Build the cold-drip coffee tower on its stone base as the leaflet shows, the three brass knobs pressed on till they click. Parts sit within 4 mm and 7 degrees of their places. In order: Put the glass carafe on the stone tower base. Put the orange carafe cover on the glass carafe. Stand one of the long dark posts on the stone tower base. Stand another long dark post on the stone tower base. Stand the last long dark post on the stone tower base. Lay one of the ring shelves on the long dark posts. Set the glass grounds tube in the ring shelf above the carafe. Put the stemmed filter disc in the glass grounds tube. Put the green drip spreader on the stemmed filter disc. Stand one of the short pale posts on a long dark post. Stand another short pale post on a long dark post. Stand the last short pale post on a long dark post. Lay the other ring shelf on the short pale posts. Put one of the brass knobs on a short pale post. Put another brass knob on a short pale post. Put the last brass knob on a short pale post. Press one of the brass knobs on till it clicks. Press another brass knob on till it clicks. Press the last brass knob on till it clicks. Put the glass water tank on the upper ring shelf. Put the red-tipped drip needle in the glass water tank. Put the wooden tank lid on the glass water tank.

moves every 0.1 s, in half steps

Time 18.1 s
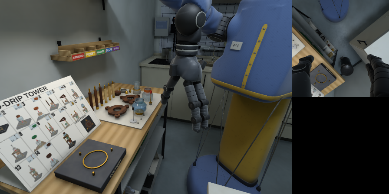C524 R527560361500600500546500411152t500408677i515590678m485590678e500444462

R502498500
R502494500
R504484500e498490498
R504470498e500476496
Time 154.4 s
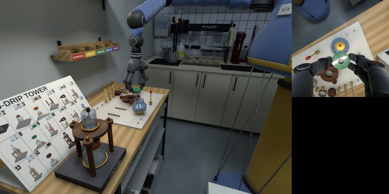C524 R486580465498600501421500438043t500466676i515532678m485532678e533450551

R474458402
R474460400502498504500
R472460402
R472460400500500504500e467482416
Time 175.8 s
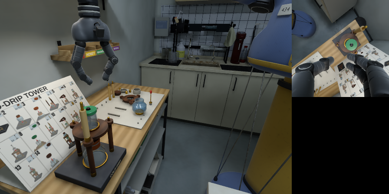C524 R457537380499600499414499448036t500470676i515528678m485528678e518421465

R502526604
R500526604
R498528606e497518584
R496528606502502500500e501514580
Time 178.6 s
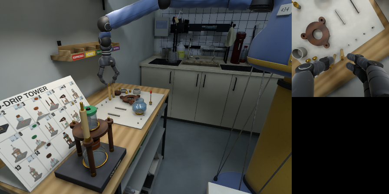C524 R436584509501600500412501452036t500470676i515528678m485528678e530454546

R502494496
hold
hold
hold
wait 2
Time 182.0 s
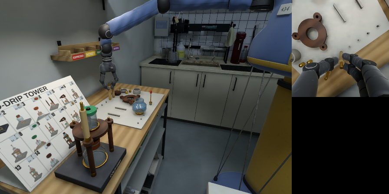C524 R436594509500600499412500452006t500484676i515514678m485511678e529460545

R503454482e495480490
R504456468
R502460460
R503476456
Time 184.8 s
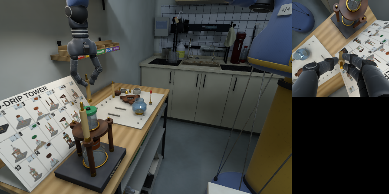C524 R436551410501600499412500452006t500484676i515514678m485511678e514438484

R504460396e503484388
R504460396e509474382
R504456394e513480381
R504458396
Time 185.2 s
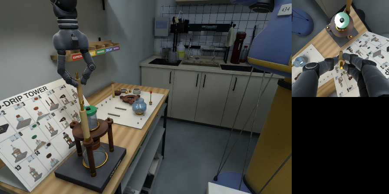C524 R436543388501600499412501452006t500484676i515514678m485511678e515433463

R504458396
R504468402
R505496422
R505526450
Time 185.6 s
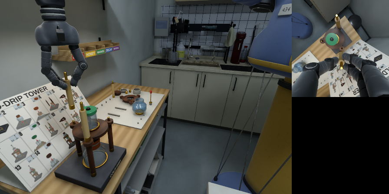C524 R436540370501600499412501452006t500484676i515514678m485511678e519434442

R503536478t500504498m500495498
R502530494t500504499i500498500
R504514500
R506504500
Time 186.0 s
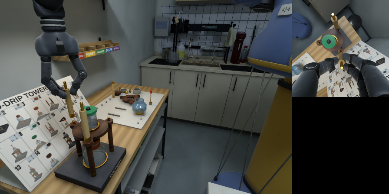C524 R435545368501600499412500452006t500484677i515514678m485511678e519439439

hold
hold
hold
hold
Rt500504498
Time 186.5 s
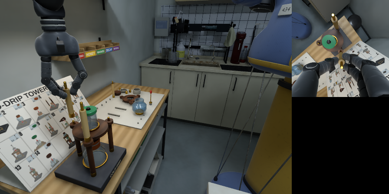C524 R436545368501600499412500452006t500484677i515514678m485511678e519439439

Ri500497498
R506498500t500505498i500496498m500495498
R506498502
R506498502
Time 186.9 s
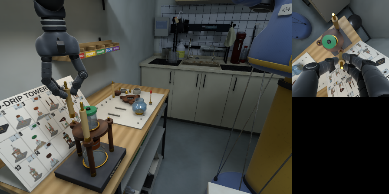C524 R436545368501600499412500452006t500484676i515514678m485511678e519439439

Ri500497499
R504498500t500504499
hold
R504502498
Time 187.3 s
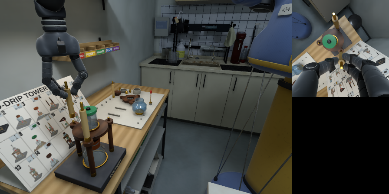C524 R436546368501600499412500452006t500484677i515514678m485511678e519439440

R504508496
R504514496
R504516498
R504518500
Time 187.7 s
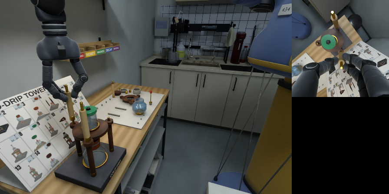C524 R436549368501600499412500452006t500484677i515514678m485511678e519441439

R504520500
R506518498e503518478
R506508498
hold
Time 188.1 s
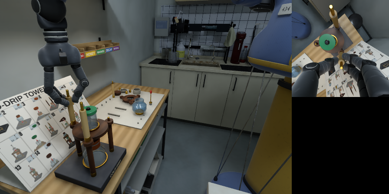C524 R436552368501600499412500452006t500484677i515514678m485511678e518442438

hold
hold
hold
Rt500502499i500499500m500498499
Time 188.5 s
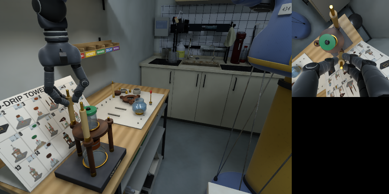C524 R436552368501600499412500452006t500484677i515514678m485511678e518442439

Rt500499500i500499500m500499500
Rt500498500i500502500m500502500
Rt500497500i500503500m500503500
Rt500496500i500505500m500504500
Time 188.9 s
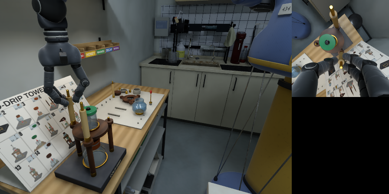C524 R436552368501600499412500452011t500481677i515516678m485513678e518442439

Rt500493500i500508500m500511500
Rt500489500i500512500m500515500
hold
hold
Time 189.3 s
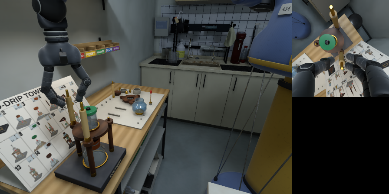C524 R436552368501600499412500452033t500471677i515527678m485526678e518442439

hold
hold
hold
R504494500
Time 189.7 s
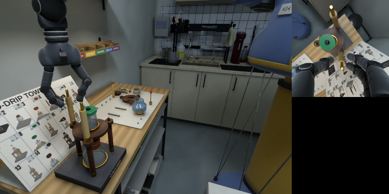C524 R436552368501600499412500452036t500470677i515528678m485528678e518442439

R504486500
R504464500
R504434500
R503412512
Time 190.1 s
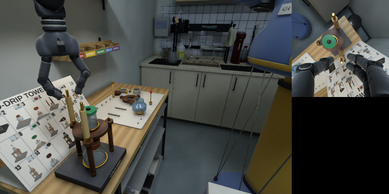C524 R436543368500600499412500452036t500470677i515528678m485528678e519438440

R504406534e507442510
R504428564e502438538
R507466589e494456574
R506502605
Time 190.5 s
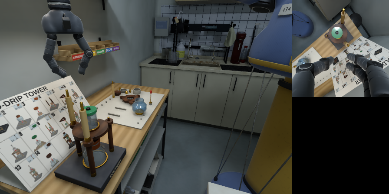C524 R436532383500600499412500452036t500470677i515528678m485528678e519424452

R506522609
R504528604
R506530603e489514584
R508530601e493512580
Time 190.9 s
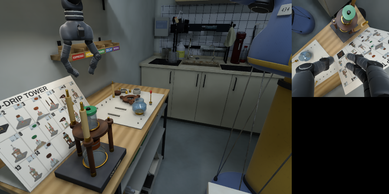C524 R437538405500600499412500452036t500470677i515529678m485528678e517424475

R508528603e497512580
R506528605e497524582
R504528604e499530582
R506530605e501526578
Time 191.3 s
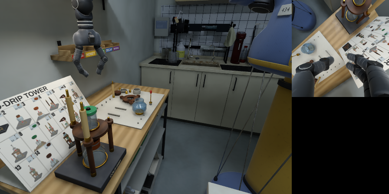C524 R438545427500600499412500452036t500470677i515529678m485528678e517427495

R506530605502500500500
R506528603
R506528603
R506528603e514516567
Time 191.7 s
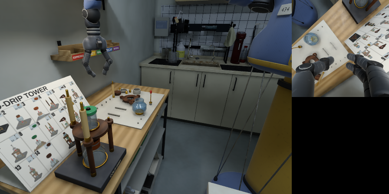C524 R439552449500600500412500452036t500470677i515529678m485528678e520430512

R504530604e516516565
R504528604e514522561
R506528605e516522561
R506528603e516530561
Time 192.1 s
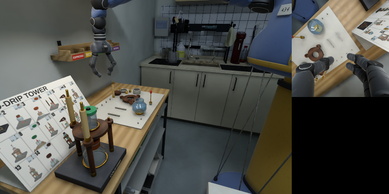C524 R439559472500600500412500452036t500470677i515528678m485528678e524432527

R506528603
R504530602
R504530602e521546559
R504528602e521548557
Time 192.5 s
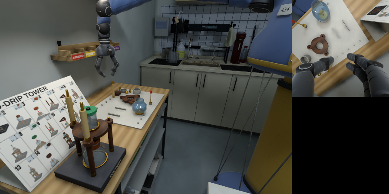C524 R440565494500600499412500452036t500470677i515529678m485528678e529439541

R506528607e521538551
R506528603e520526541
R506532601
R505538580e516548535
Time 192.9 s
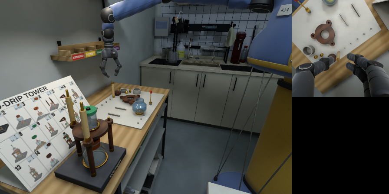C524 R440573516501600500412500452036t500470677i515528678m485528678e534444552

R505548552
R502552526
R502540506
R502522498
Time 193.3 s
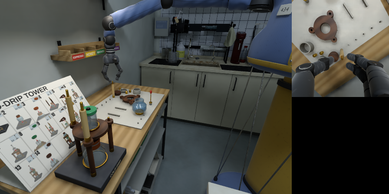C524 R440583521501600500412501452036t500470677i515528678m485528678e535452555

R504506496
hold
hold
hold
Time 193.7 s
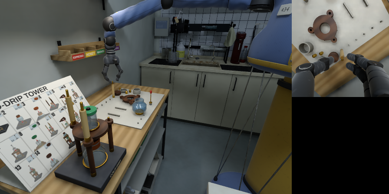C524 R441583521500600500412500452036t500470677i515528678m485528678e535453555

hold
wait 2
R502494498
R500494496
hold
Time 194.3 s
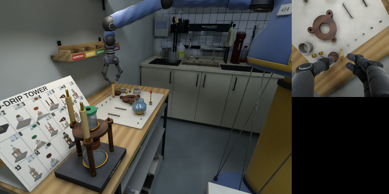C524 R440583520500600500412500452036t500470677i515528678m485528678e535453555

hold
hold
R504510498t500506500i500495500m500496500
R502524498
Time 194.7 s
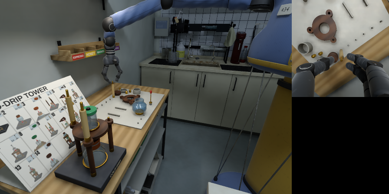C524 R440585520501600500412500452032t500472677i515527678m485527678e535454554

R502536498i500495500m500496500
R502538498t500506500i500495500m500496500
R502536498t500505500i500495500m500496500
R504528498t500505500i500495500m500496500
